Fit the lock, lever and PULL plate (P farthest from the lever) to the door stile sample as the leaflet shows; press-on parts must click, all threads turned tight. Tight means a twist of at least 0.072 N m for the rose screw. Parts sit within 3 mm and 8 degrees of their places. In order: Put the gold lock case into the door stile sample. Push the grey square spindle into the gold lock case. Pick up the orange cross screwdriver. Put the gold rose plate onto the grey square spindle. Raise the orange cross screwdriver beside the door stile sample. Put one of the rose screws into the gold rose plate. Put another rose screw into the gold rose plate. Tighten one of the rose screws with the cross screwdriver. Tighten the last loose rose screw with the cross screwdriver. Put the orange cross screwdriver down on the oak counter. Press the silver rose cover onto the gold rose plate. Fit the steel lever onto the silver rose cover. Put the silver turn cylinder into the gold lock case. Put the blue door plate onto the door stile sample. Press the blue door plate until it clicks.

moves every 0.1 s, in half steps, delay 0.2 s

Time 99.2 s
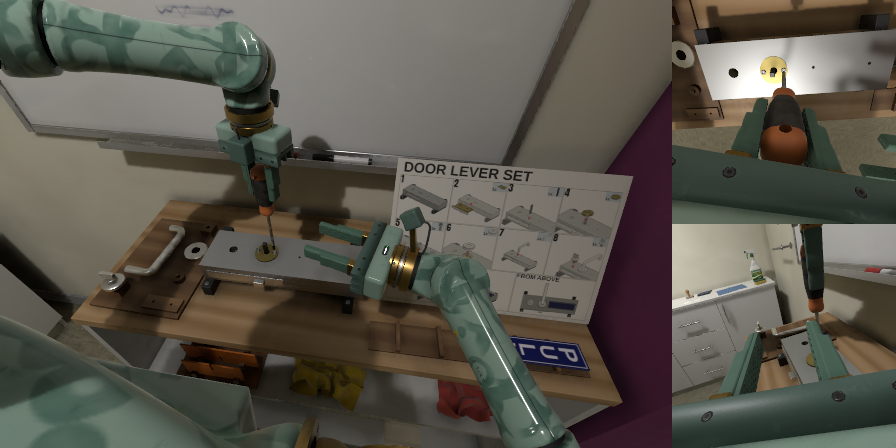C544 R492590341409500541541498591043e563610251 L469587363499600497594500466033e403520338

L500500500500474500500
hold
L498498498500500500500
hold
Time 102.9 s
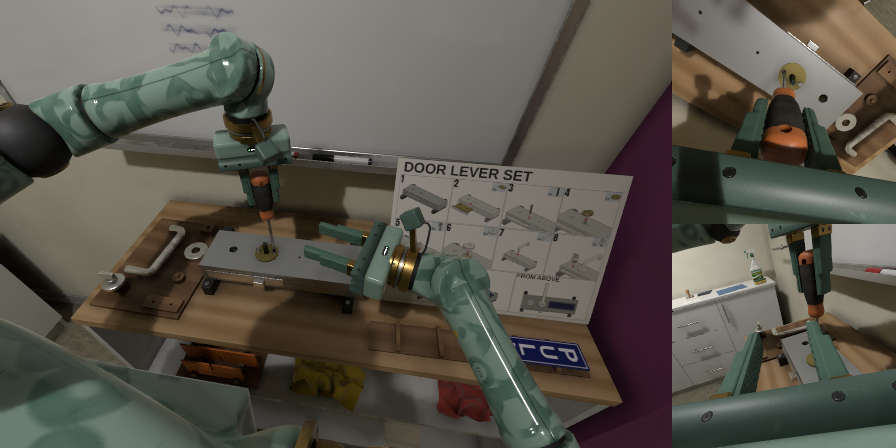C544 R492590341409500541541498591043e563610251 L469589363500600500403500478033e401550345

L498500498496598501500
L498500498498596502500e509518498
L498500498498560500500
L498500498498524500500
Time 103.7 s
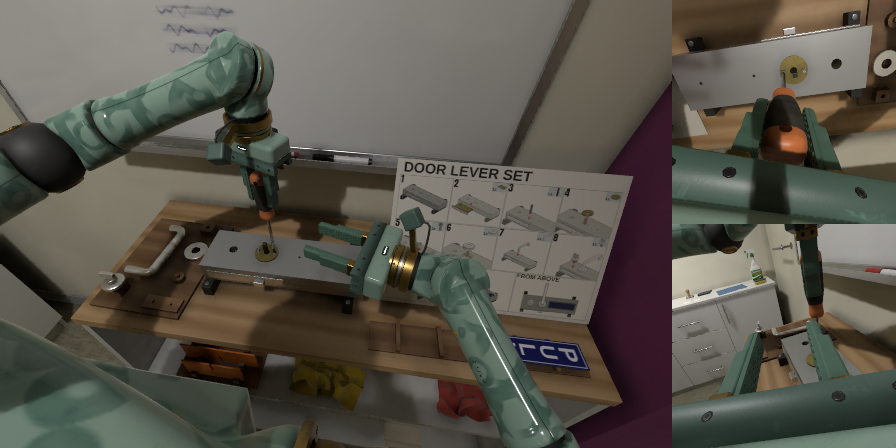C544 R492590341409500541541498591043e563609251 L469589363500600500414500551033e402556345

L498500498498532500500e500498500
L498500498498562500500e500494500
L500500498498576502500e502498498
L500500498498578502500e502498500
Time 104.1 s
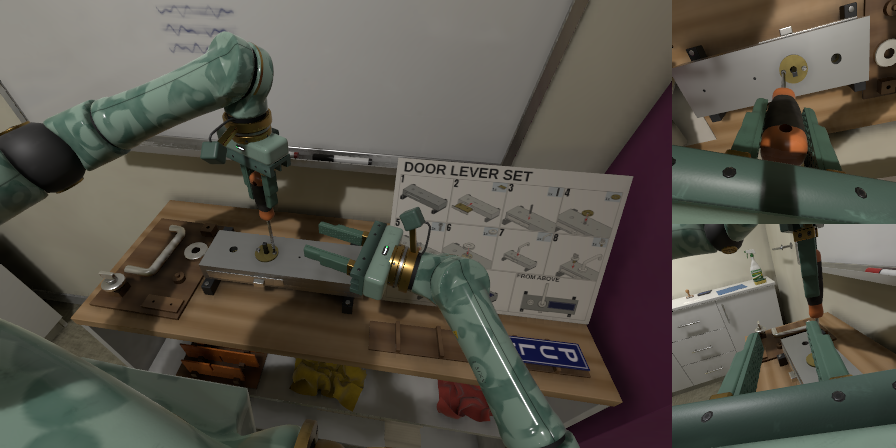C544 R492590341409500541541498591043e562609251 L468589363500600500427500568033e402556345

L500500498498578500500e500498500
L498500498498574500500
L498500498498546500500e500502500
L498500498498518500500
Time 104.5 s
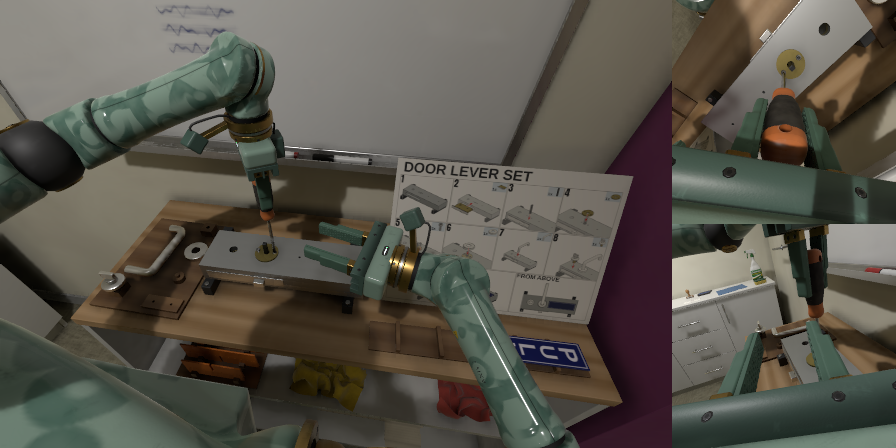C544 R492590341409500541541498591043e563609251 L469589363499600500469500595033e402556345

hold
hold
L500500498
L500500498498506502500
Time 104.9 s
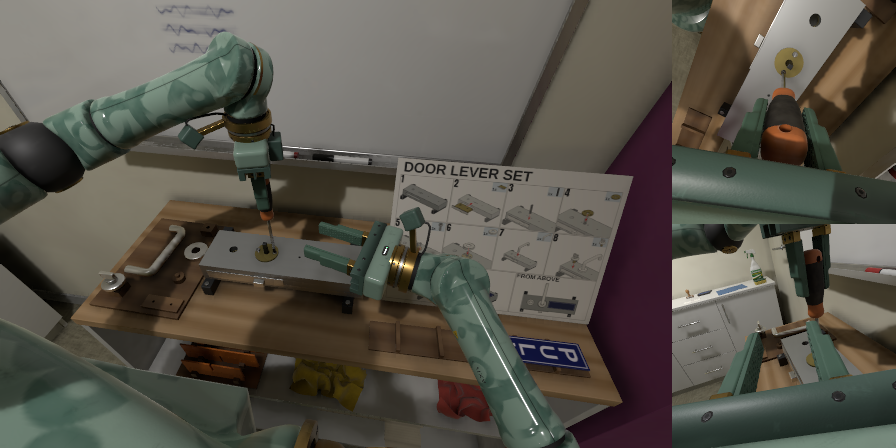C544 R492590341409500541541498591043e563609251 L468589363500600500483500599033e402556345

L500500498498538502500e502500498
L498500498498572500500
L498500498498592500500
L500500498498588502500
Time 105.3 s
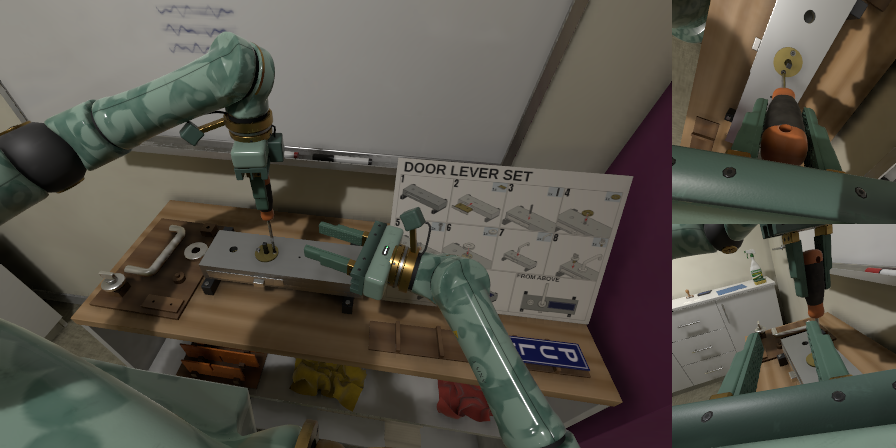C544 R492590341409500541541498591043e563609251 L469589363499600500502500600033e403556345

L500500498498556502500
L498500498498522500500
L498500498
hold
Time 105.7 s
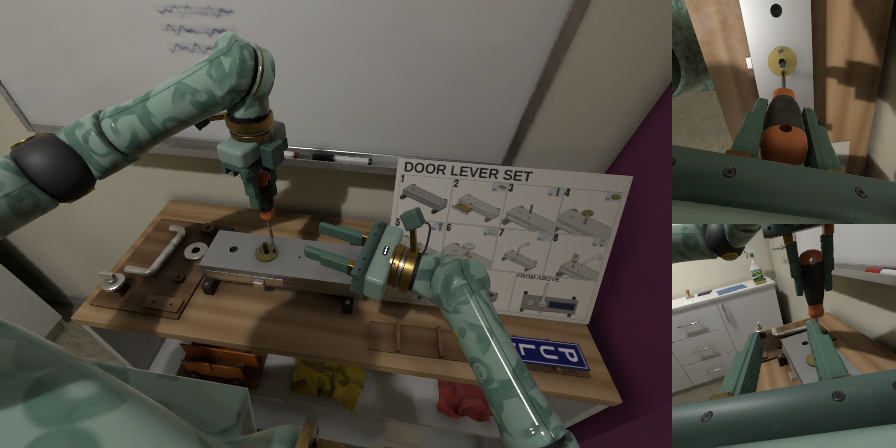C544 R492590341409500541541498591043e562609251 L469589363499600501549500587033e404560344

L500498498
L498488498498496500500
L498478500496486499500
L498474502498450500500
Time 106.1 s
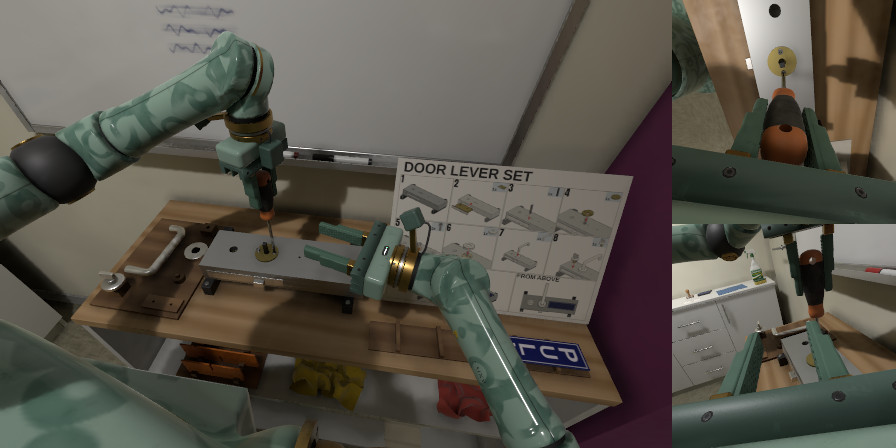C544 R492590341409500541541498591043e562609251 L469589363499600500550500587033e404561344

L500480500500410502500
L500484500500390502500
L500484498500386500500
L498482498502388500500
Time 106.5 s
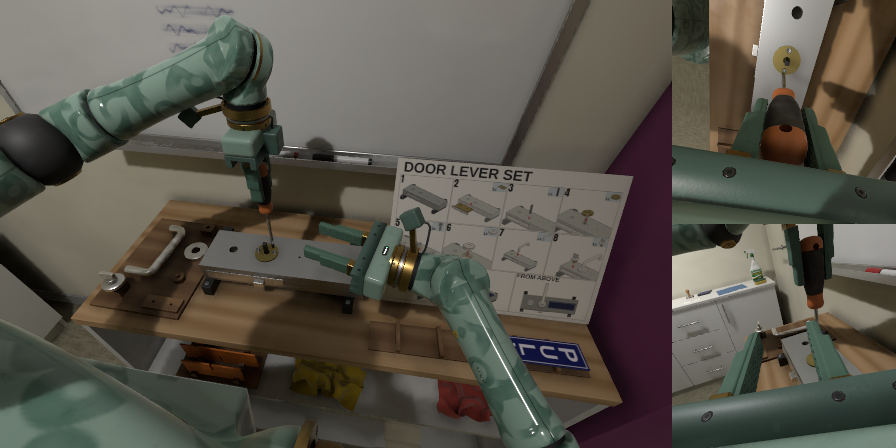C544 R492590341409500541541498591043e562609251 L469585363499600498506502600033e403553345

L498482498502386500500
L498484500500386500500
L496486499500386500500
L494488501500386500500
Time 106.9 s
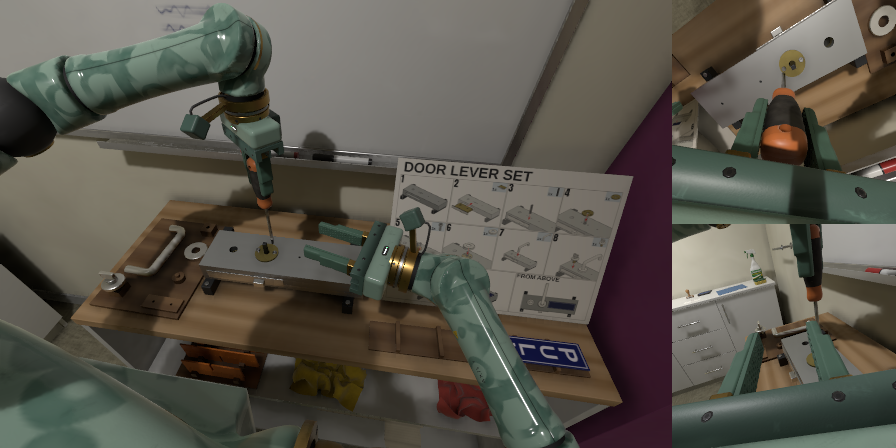C544 R492590341409500541541498591043e562609251 L468582363500600499430501572033e401542345

L494492499500388500500
L494494499500388502500
L492494500500388502500
L490496500500386500500
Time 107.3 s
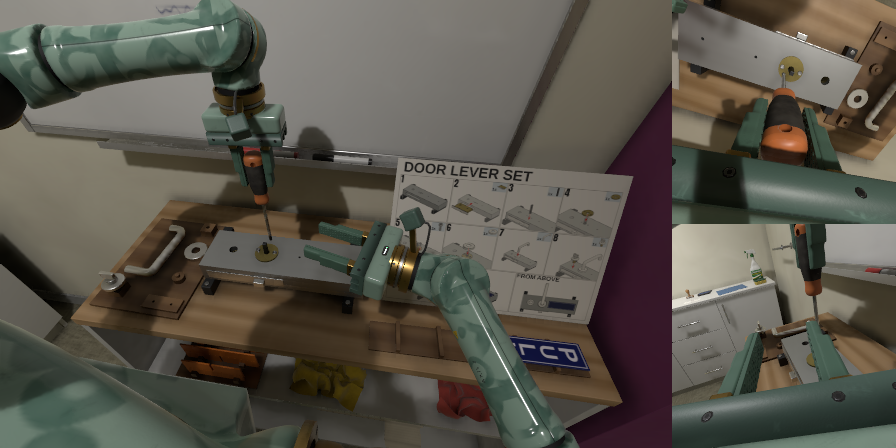C544 R492590341409500541541498591043e562609251 L467580363501600499400501496033e398532343

L488498499502386500500
L487498501500386502500
L489498502500386500500
L489500502500388500500e502458480
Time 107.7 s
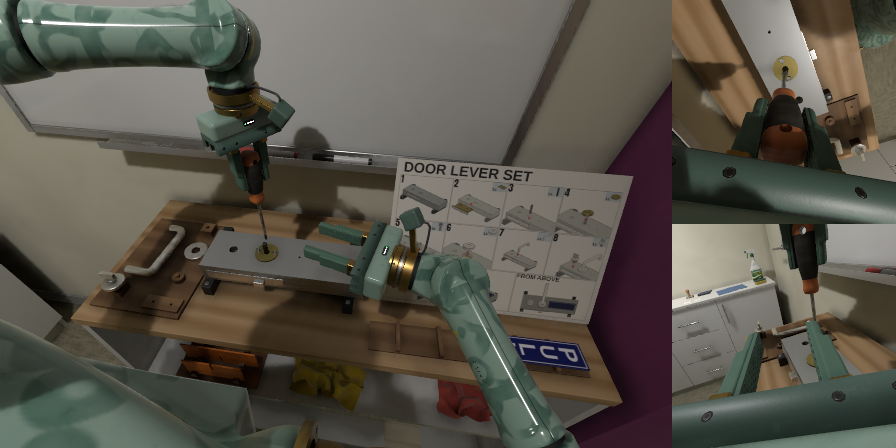C544 R492590341409500541541498591043e562609251 L465580363500600500436500423033e397524340

L487500501500386500500e502464482
L488500499500386500500e496482491
L488502499500386500500e493492496
L487506501500386502500e494500501
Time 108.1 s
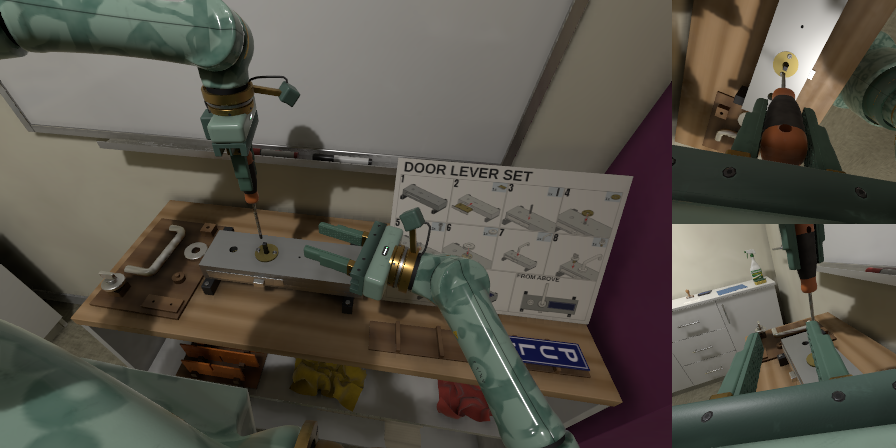C544 R492590341409500541541498591043e563609251 L463580364500600500514500401033e397516337

L490508500500386502500e496502501
L494510499500386500500e496502501
L494512499500388500500e493508505
L494510499500386500500e495504503
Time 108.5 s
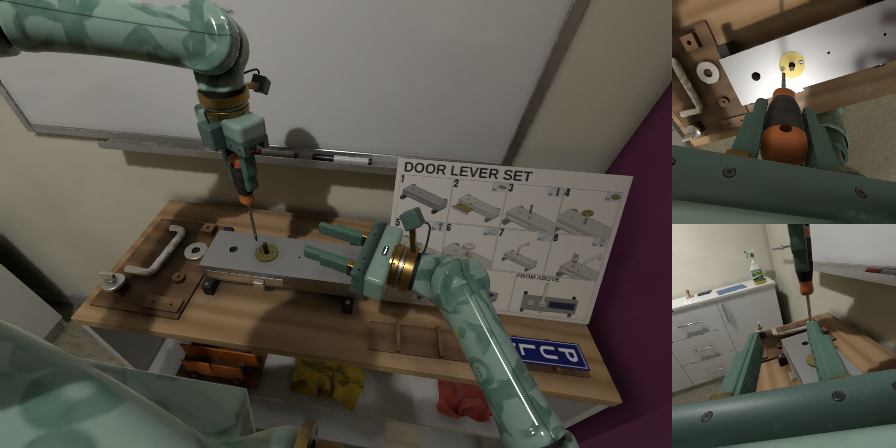C544 R492590341409500541541498591043e562609251 L461582364499600500583501444033e396515336

L496510499500388500500e495506503
L498506500500386500500e500500500
L498506500500386500500e503494497
L498506498502384500500
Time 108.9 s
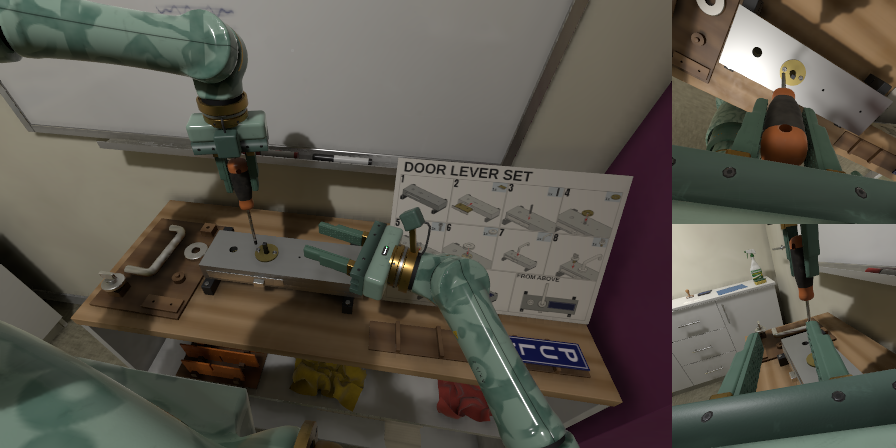C544 R492590341409500541541498591043e562609251 L460585364499600499594501533033e395516337

L500504498502394500500
L500500498500432500500
hold
L498500500500496500500
